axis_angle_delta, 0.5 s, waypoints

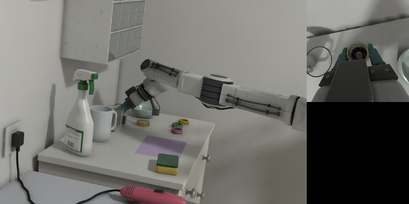R 605 -772 44, 50 -50 -70, -71 -70 0, 62. Camera 1519 901 576, -52 -82 -24, -85 51 12

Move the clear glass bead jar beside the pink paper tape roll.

position: -0.1 0.0 0.0; rotation: -0.36 -0.62 -0.69 0.1; gripper: 4.9
